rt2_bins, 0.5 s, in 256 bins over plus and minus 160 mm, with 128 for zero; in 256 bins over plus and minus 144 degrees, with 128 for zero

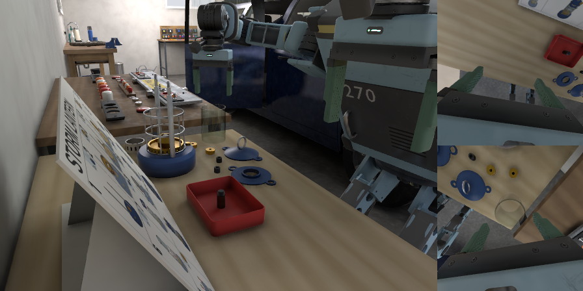R 367 -377 163, -1 -1 -100, 66 -75 0, 94. L 476 242 238, 0 0 -100, 0 -100 0, 110. Base. Camera 808 465 349, -45 -82 -36, -88 48 0

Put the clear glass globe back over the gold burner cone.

0 128 128 115 128 128 128 38 128 128 128 128 128 128 0 128 128 128
